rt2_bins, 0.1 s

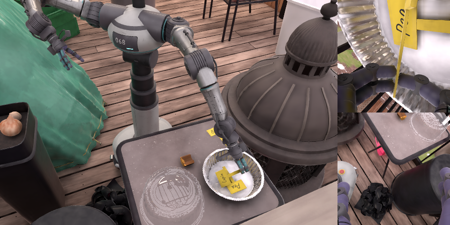R 315 -88 1004, 8 73 -67, 92 21 34, 83, tips 0 -50 96, 8 49 97, -8 49 97. L 360 567 766, 33 58 -74, -70 -37 -61, 1, tips 0 8 84, 8 -3 85, -8 -4 85. Camera 909 515 1539, -65 -27 -71, -38 92 1

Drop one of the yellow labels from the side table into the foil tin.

0 128 128 128 128 128 128 0 128 128 128 128 128 128 128 128 128 128 128 128 128 128 128 241 128 130 128 128 125 128 128 126 128
